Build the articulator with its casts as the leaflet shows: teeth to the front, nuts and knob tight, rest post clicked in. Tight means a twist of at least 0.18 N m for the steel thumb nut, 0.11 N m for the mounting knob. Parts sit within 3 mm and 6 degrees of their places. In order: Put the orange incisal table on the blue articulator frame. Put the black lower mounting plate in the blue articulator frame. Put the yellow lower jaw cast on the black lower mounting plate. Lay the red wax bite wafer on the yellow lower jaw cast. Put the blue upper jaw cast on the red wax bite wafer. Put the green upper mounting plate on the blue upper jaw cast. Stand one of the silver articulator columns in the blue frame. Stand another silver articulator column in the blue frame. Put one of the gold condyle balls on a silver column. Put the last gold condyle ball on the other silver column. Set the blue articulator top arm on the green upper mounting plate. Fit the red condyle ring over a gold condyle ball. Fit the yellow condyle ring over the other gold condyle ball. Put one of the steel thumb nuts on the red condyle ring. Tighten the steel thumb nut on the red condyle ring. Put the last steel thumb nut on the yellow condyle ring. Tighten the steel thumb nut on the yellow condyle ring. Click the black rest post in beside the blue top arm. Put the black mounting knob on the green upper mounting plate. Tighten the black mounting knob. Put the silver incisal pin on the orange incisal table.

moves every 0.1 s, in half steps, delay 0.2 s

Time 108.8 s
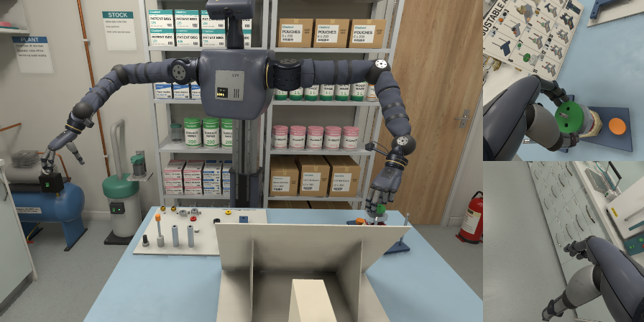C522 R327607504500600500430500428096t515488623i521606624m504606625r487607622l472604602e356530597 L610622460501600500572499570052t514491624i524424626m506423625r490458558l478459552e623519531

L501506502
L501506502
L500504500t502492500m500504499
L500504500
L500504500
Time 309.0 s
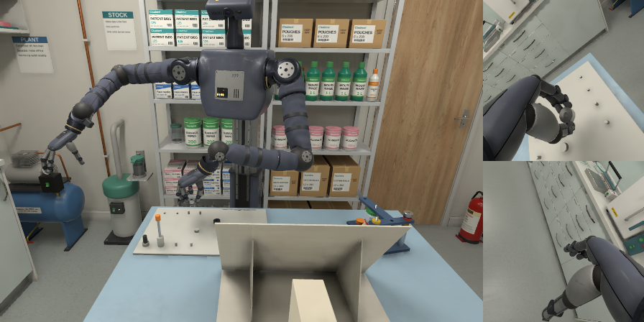C522 R327607504500600500430500428096t515488623i521606624m504606625r487607622l472604602e356530597 L452629479499600501600500502019t514473625i524438626m506439625r490457556l478458551e552594496

L540486473500462500500
L540484473500462500500
L543484471502462499500
L545484470502462499500
L549484468499462498500
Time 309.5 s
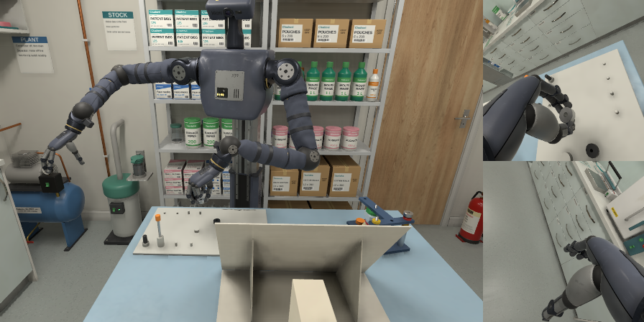C522 R327607504500600500430500428096t515488623i521606624m504606625r487607622l472604602e356530597 L462625472499600501593501537019t514473625i524438626m506439625r490457556l478458551e559596502

L553484468499462498500
L557484467500462500500
L559484466500462500500
L564484466500462500500
L565484465500460500500
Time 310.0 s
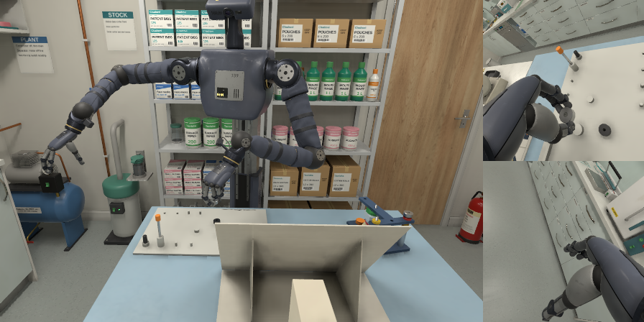C522 R327607504500600500430500428096t515488623i521606624m504606625r487607622l472604602e356530597 L475620464498600501574500567019t514473625i524438626m506439625r490457556l478458551e566596507

L570482465500460500500
L573482465501462497500
L577482465501462497500
L581484467500462500500e531488509
L585484467500462500500e535486511
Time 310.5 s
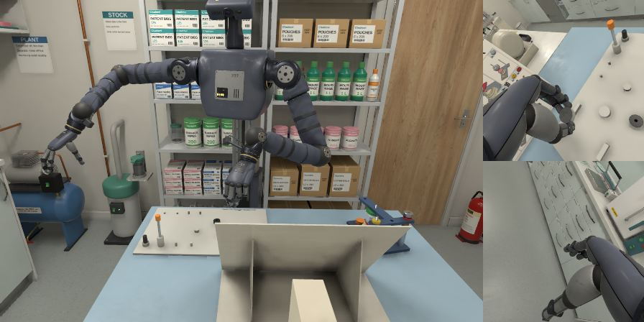C522 R327607504500600500430500428096t515488623i521606624m504606625r487607622l472604602e356530597 L491616455497600501548501587019t514473625i524438626m506439625r490457556l478458551e572595511

L591484468500462500500
L595484468500462500500
L597484471499462498500
L603484473501462497500
L607484475502462499500
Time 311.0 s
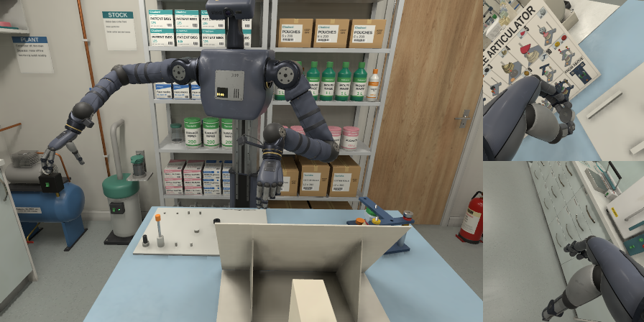C522 R327607504500600500430500428096t515488623i521606624m504606625r487607622l472604602e356530597 L516612445497600500512500599019t514473625i524438626m506439625r490457556l478458551e581592515

L610486477500462500500
L611488482500462500500
L613488485499464498500
L612490488499466498500e532480522
L613492490499468498500
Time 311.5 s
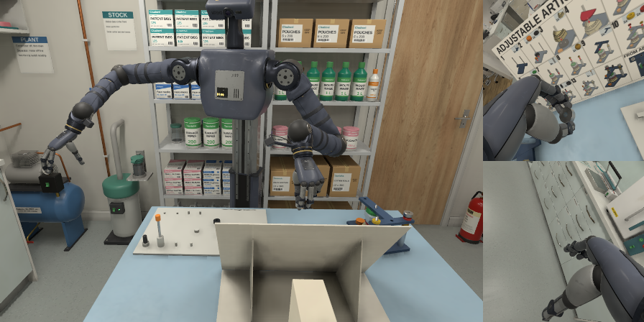C522 R327607504500600500430500428096t515488623i521606624m504606625r487607622l472604602e356530597 L545608439497600500477500597019t514473625i524438626m506439625r490457556l478458551e590588521

L615494493502468499500
L614498499502468499500
L613500501499470498500
L610506503499472498500
L605512507500474500500
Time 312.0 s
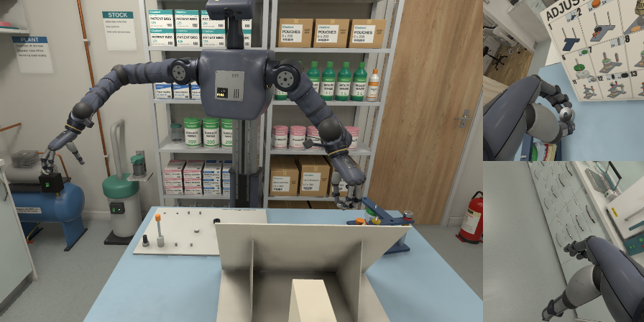C522 R327607504500600500430500428096t515488623i521606624m504606625r487607622l472604602e356530597 L572606436497600499451499587019t514473625i524438626m506439625r490457556l478458551e596584527

L587520508500478500500e506494522
L565526507499484498500
L535528504501490497500
L514524503
L503516501
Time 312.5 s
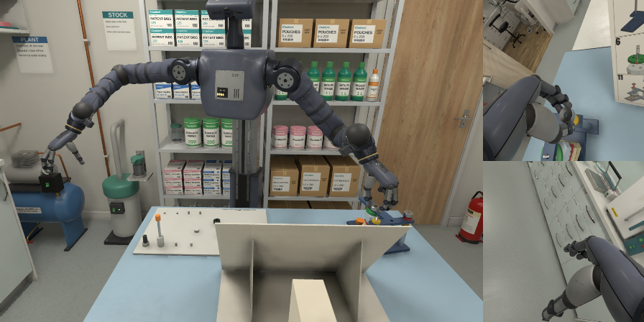C522 R327607504500600500430500428096t515488623i521606624m504606625r487607622l472604602e356530597 L598609437497600498432499574019t514473625i524438626m506439625r490457556l478458551e598583534

L500508500
hold
L500500500
hold
hold
hold
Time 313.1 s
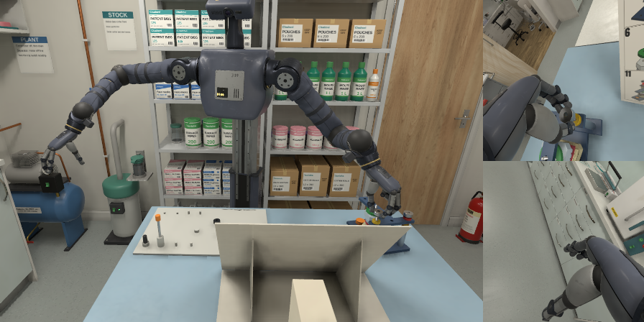C522 R327607504500600500430500428096t515488623i521606624m504606625r487607622l472604602e356530597 L602614437498600498430500572019t514473625i524438626m506439625r490457556l478458551e597584534

L499502503498500501500
L500504504
L502506503498500501500
L501504502
L500504500
L499504498
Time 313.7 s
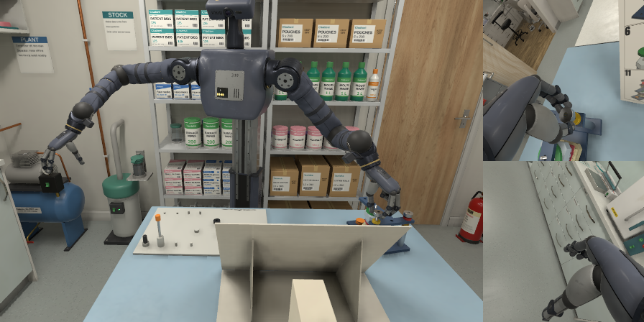C522 R327607504500600500430500428096t515488623i521606624m504606625r487607622l472604602e356530597 L602615438497600497430500572019t514473625i524438626m506439625r490457556l478458551e597584536

L500506500
L500506500
L500506500
L500506500
L500508500
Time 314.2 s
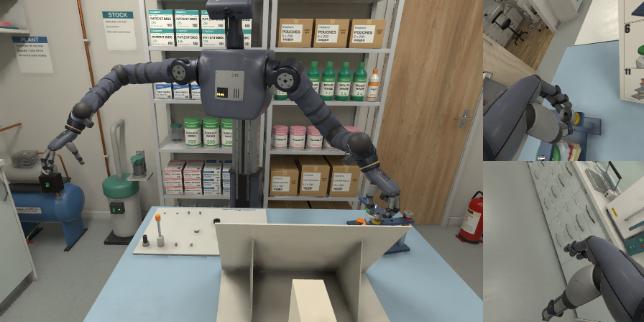C522 R327607504500600500430500428096t515488623i521606624m504606625r487607622l472604602e356530597 L602616438497600497430500572019t514473625i524438626m506439625r490457556l478458551e596584536

L500508500
hold
Lt501487496m501503499
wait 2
L498504501503512498500t502481495i498511496m499505498
L497506502506528494500t502480494i498512496m499506498
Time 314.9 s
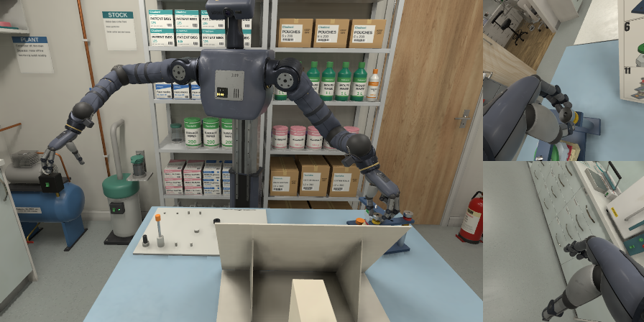C522 R327607504500600500430500428096t515488623i521606624m504606625r487607622l472604602e356530597 L602617438497600497430500572019t514473624i524439626m507439625r490457556l478458551e596585536

L498506501507560496500
L498506501503590498500
L499506503501600502500
L500504504501600502500
L501504502501596502500t503481495i498513496
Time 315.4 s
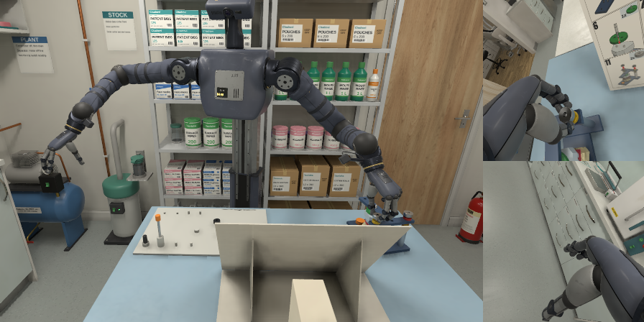C522 R327607504500600500430500428096t515488623i521606624m504606625r487607622l472604602e356530597 L601617438500600501464500593019t514472624i524438626m506439625r490457556l478458551e603577540

L501504502500592500500
L501504502498592501500
L501506502501594502500
L501506502501598502500
L501506502501604502500
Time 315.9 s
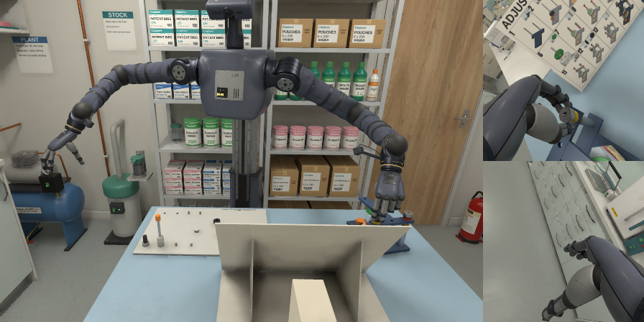C522 R327607504500600500430500428096t515488623i521606624m504606625r487607622l472604602e356530597 L601617438501600500548499588018t514472624i525438626m506438625r490457556l478458551e615561536

L501506502501606502500
L501504502500600500500
L501504502500592500500
L503504501500574500500
L503504501501556502500
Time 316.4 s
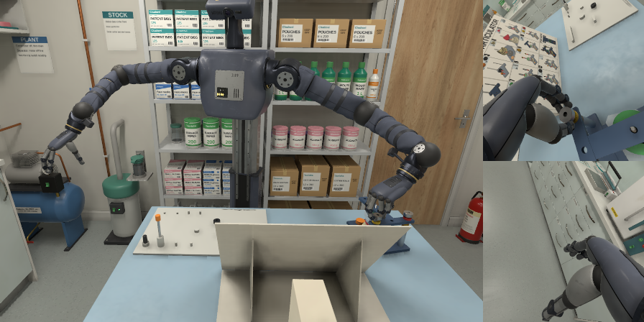C522 R327607504500600500430500428096t515488623i521606624m504606625r487607622l472604602e356530597 L601617438500600500599500515018t514472624i525439626m506439625r490457556l478458551e613556513

L503504501502532499500
L503504501502514499500t504481494i497513495
hold
hold
L502500499500500500500
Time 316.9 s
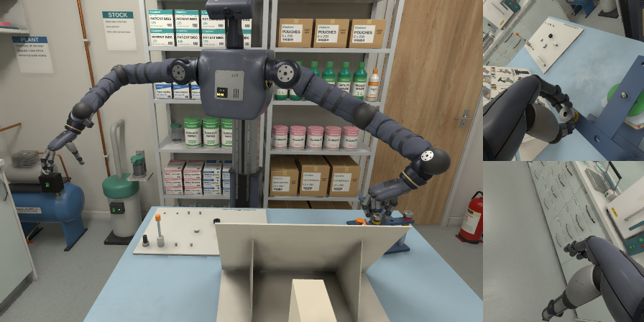C522 R327607504500600500430500428096t515488623i521606624m504606625r487607622l472604602e356530597 L601617438500600500596500473018t514472624i525438626m506439625r490457556l478458551e608556502

hold
hold
hold
L500500500
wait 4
L501502502500496500500t502489498i498508498m500504499
L503504501500490500500t500499500i500501500m500501500
L503504501500480500500t500501500i500499500m500499500
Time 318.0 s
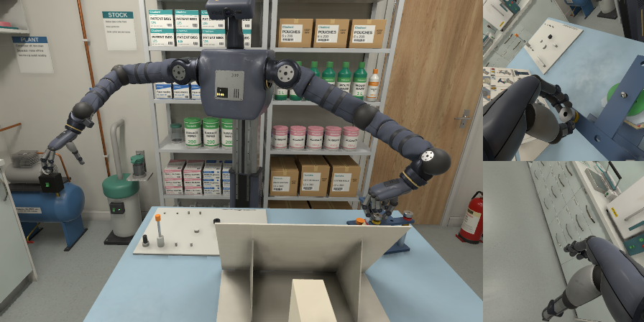C522 R327607504500600500430500428096t515488623i521606624m504606625r487607622l472604602e356530597 L601617438500600500596501473019t515472624i525438626m506439625r490457556l478458551e608556502

L503504501500468500500t501502500i500497500m500497500
L503504501500446500500t501503500i500496500m500496500
L501502502500424500500t501506500i500491500m500493500r500501502l500501501
L499500503500410500500t500504500i499494500r500500504
L499498503500398500500t500501500r500501503l500502505
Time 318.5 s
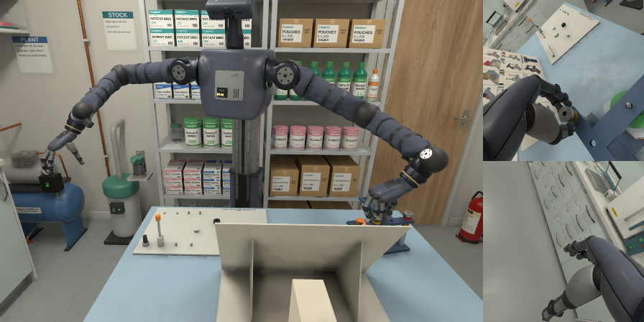C522 R327607504500600500430500428096t515488623i521606624m504606625r487607622l472604602e356530597 L601618438500600500600500498025t515475625i525435626m506435626r490457556l478458551e611556508

L501498502500396500500t500499500i499500499r500502506l500501504
L500498500499400498500
L499500498499404498500r500501505l501500502e491526573
L499500498500406500500r500500502e469560561
L500502500500406500500r500500502l500500502e461570544
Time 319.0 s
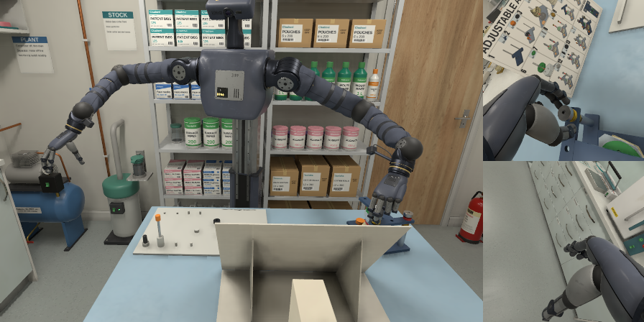C522 R327607504500600500430500428096t515488623i521606624m504606625r487607622l472604602e356530597 L602618438500600501571499571034t515478625i524429625m506429625r490460562l478460556e616557532

L499500498500404500500l500500502
L497500499500402500500e453568507
L497502499501398497500
L499502498501394497500
L499502498502390499500
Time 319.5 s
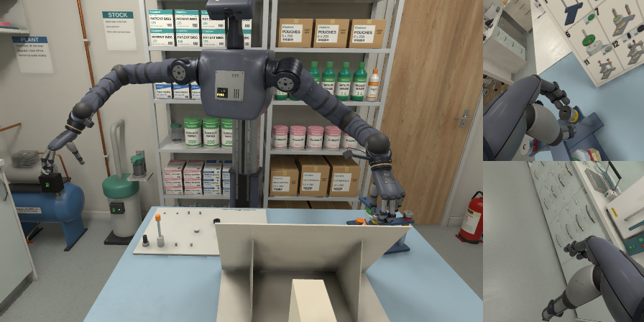C522 R327607504500600500430500428096t515488623i521606624m504606625r487607622l472604602e356530597 L602618438499600501483499598033t515478625i524429625m506429625r490460566l478461559e607572542

L499502498502390499500
L496502498502406499500
L496500498503432498500
L497500499504462500500
hold
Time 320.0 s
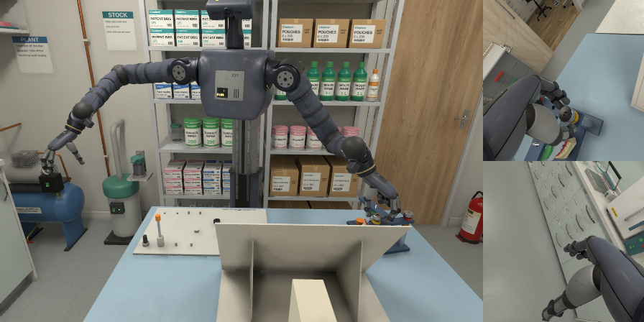C522 R327607504500600500430500428096t515488623i521606624m504606625r487607622l472604602e356530597 L602618438499600499410500543033t515478625i524429625m506429625r490460566l478460559e590589528

hold
L498500501500500500500
L500500500
Lt500498500m500501500
L500500500t500490500i500508500m500510500
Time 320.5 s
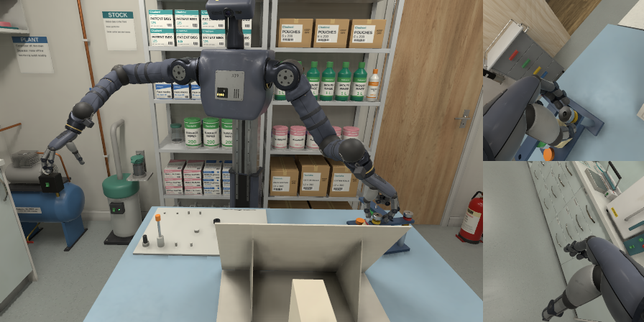C522 R327607504500600500430500428096t515488623i521606624m504606625r487607622l472604602e356530597 L602618438500600500404500528033t515478625i524429625m506429625r490460566l478460559e587591523

L497496499t500487500i500511500m500512500
L497496499502502499500t500495500i500511500m500506500
Li500500499m500502499
L500498500500504500500t501490497i499503498m500506497r500500499
Lt502482494i499506497m500508496r500500497l501500497
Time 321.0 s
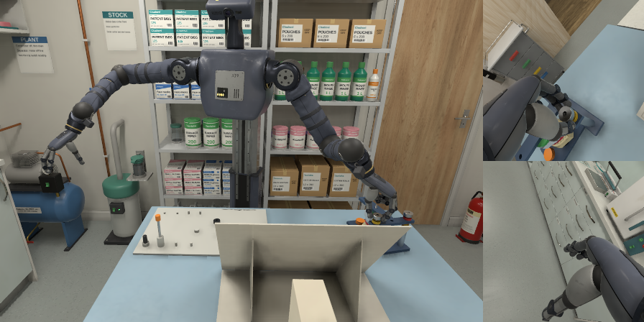C522 R327607504500600500430500428096t515488623i521606624m504606625r487607622l472604602e356530597 L601617438500600501404500528021t515472626i524436626m506436627r490460566l478460559e587591523

L500498500t502479493i499509497m500510495
L500498500499504498500t502481494r500500497
L499498498500512500500t502481494i498509498m500511496r500500497l500500498e513492511
L499496498500522500500r500500497l500500498
L500498500498548501500r500500497l500499498
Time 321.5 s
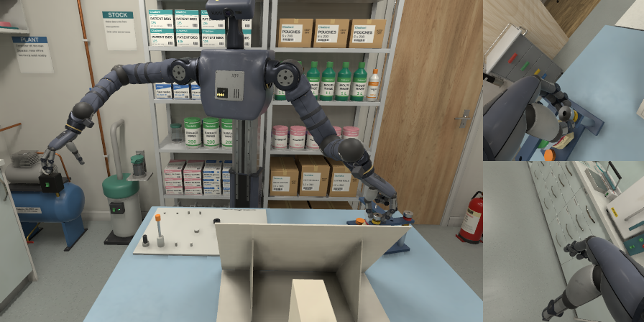C522 R327607504500600500430500428096t515488623i521606624m504606625r487607622l472604602e356530597 L601618438500600501405500530019t515470625i524436625m506437625r490460563l479460556e587590523

L502498499498582501500
L500498500500604500500m499510496r500499497l500499498
L500498500500610500500
L499498498498606501500
L499498498499602503500r500499499l500499498
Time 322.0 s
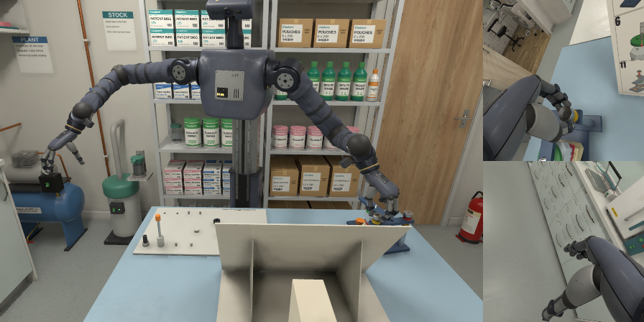C522 R327607504500600500430500428096t515488623i521606624m504606625r487607622l472604602e356530597 L601618438501600501436500576019t515471625i523436625m506438626r490460559l479459553e598583536

L498498501501598502500
L498498501500592500500
L497498499498590501500t501480494r499499499
L497498499499592503500
L497498499499594503500
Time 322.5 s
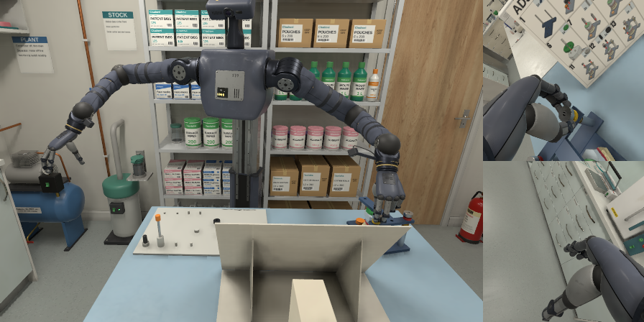C522 R327607504500600500430500428096t515488623i521606624m504606625r487607622l472604602e356530597 L602618438501600501530499595019t516471625i523436625m506438626r490459557l478458551e613564540

L497498499501598502500
L497498499500606500500
L497498499500604500500
L498496501498596501500t500480493r500499500
L498496501501586502500
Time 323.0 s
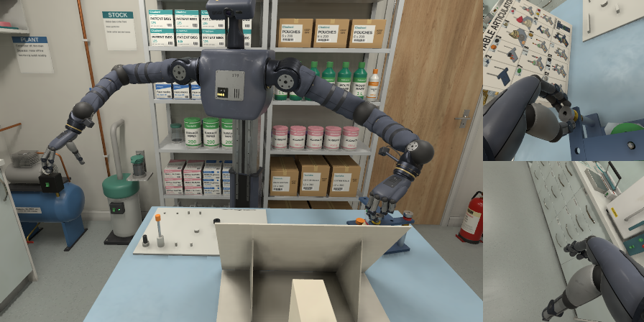C522 R327607504500600500430500428096t515488623i521606624m504606625r487607622l472604602e356530597 L601618438501600501590499544019t516471625i523436625m506438626r490458556l478458551e615557522

L498496501500568500500
L498496501500548500500
L498496501500526500500
hold
Lt499480494m500509496
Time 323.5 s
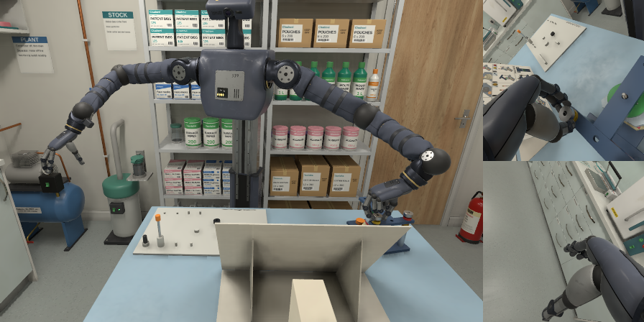C522 R327607504500600500430500428096t515488623i521606624m504606625r487607622l472604602e356530597 L601618438500600500597500474019t516471625i523436625m506438626r490457556l478458551e609556503

hold
L498496501
hold
L497494502
L497492502
hold
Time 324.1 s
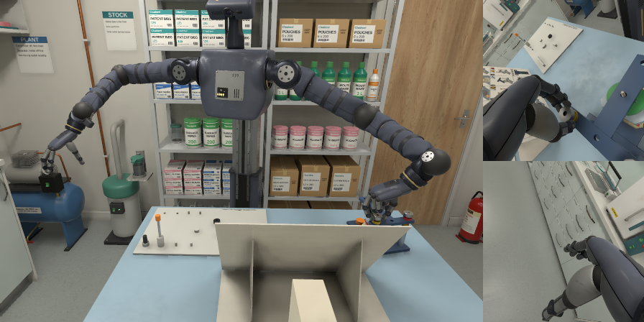C522 R327607504500600500430500428096t515488623i521606624m504606625r487607622l472604602e356530597 L601618438500600500596500473019t515471625i523436625m506438626r490457556l478458551e608556502

hold
hold
L497494502500496500500t499489497i500505499m500505498
L497494502500490500500t500499500i500501500m500501500
L498494501500480500500t500501500i500498500m500499500
L499496503499468498500t500502500i499497500m500497500
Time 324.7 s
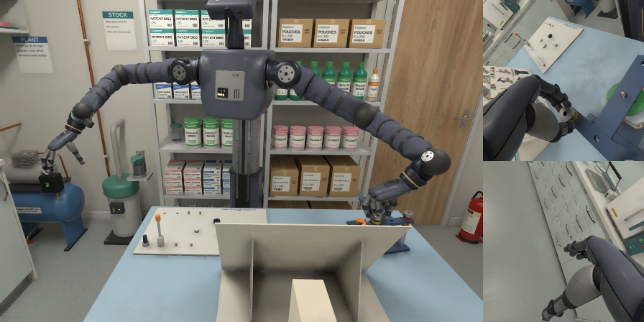C522 R327607504500600500430500428096t515488623i521606624m504606625r487607622l472604602e356530597 L601618438500600501597500474019t515472625i524436625m506438626r490457556l478458551e609556502

L499500503499446498500t501502500i500496500m500496500
L499502503500426500500t501505500i500493500m500492500r500501502l500501501
L501502502500410500500t501504499i500496500l500502504
L501502502500398500500t500502499i500498500m500496499r500502506l501503504
L501500502500396500500t500500499r500501504l501501505
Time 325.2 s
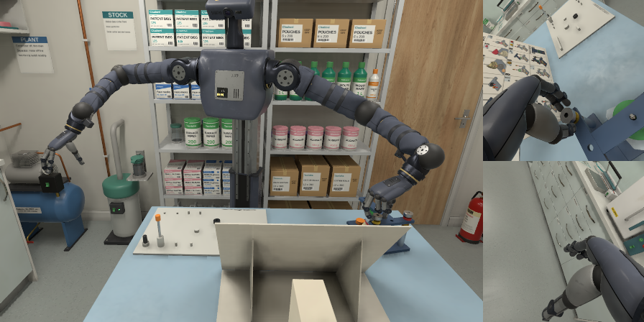C522 R327607504500600500430500428096t515488623i521606624m504606625r487607622l472604602e356530597 L601617438501600500600499506028t515476625i523432626m506434626r490457556l478458551e614554513

L501498502497402499500t500499500
L500498500497406499500t500499500r500500502l500500502e496516570
L500500500500408500500r500500502l500500502e477548558
L500502500500408500500r500500502e459574544
L499502498500406500500r500500502l501500502
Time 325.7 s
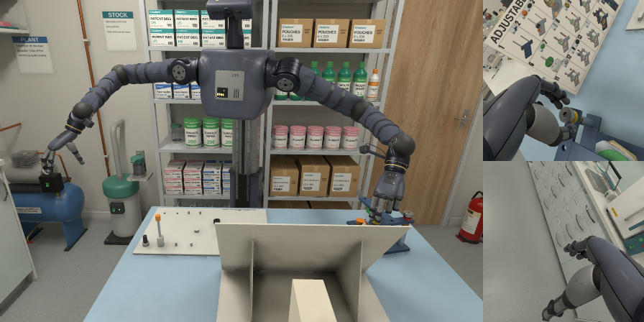C522 R327607504500600500430500428096t515488623i521606624m504606625r487607622l472604602e356530597 L601617438501600501551499586034t515478624i523429626m506429625r490459562l478461557e616557535

L499500498499402498500r500500502e450572507
L497502499501398497500
L497502499502392499500
L499502498500390500500r500501501
L499502498502390499500
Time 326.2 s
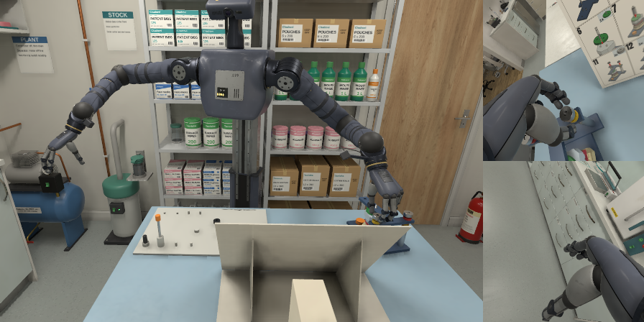C522 R327607504500600500430500428096t515488623i521606624m504606625r487607622l472604602e356530597 L601617439500600500466500594034t515478624i523429626m506429625r490459565l479461559e604576541

L497502499502404499500
L497500499502430499500
L497502499503460498500
L498502501504482500500
hold
